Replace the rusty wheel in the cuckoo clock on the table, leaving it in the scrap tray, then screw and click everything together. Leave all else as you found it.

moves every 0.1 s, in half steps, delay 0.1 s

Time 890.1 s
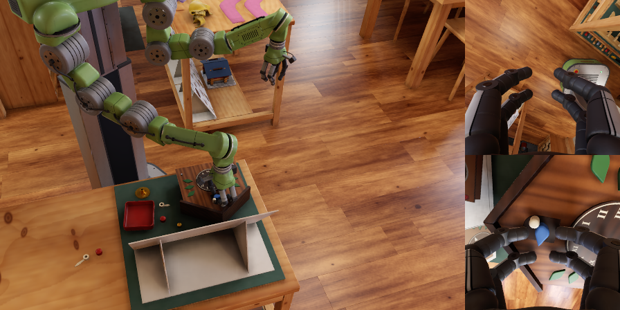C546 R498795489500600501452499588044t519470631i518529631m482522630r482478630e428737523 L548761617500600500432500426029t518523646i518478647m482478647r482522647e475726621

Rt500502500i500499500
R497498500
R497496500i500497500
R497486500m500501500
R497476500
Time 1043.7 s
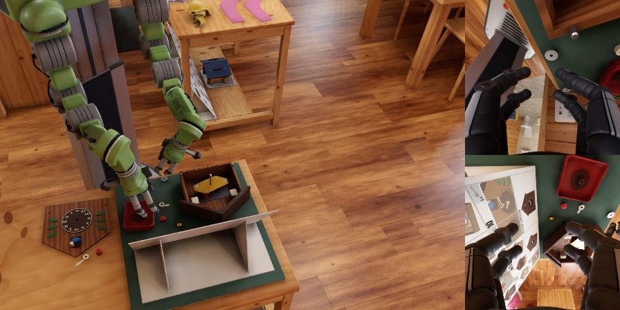C546 R443757453524597507471500596065t519459647i518540646m482540646r482460646e390728508 L443793521453587515480506402033t518525647i518476647m482476647r482524647e445737583

L486544498492518509500
L492530500493510504500
hold
hold
hold
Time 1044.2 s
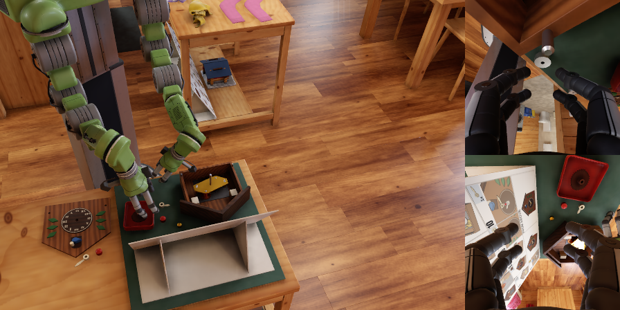C546 R443758453524597507471500596065t519459647i518540646m482540646r482460646e389728508 L441800520450585516468500405033t518525647i518476647m482476647r482524647e445740582

hold
hold
R502498504 L503500503
hold
R502498504 L502500504
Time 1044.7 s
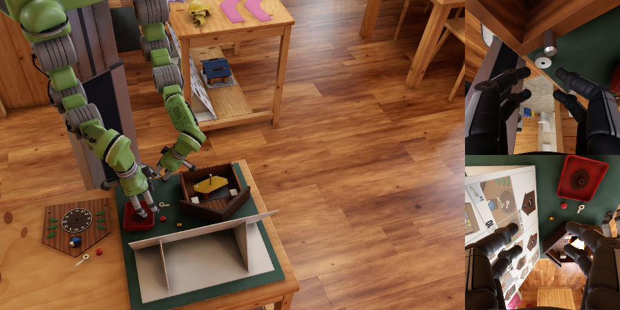C546 R443757453524597508471500596065t519459647i518540646m482540646r482460646e390728508 L441800520450585516469500405033t518525647i518476647m482476647r482524647e445740582

hold
hold
L500512500
L499524499
L500526500
L500518500500500500500
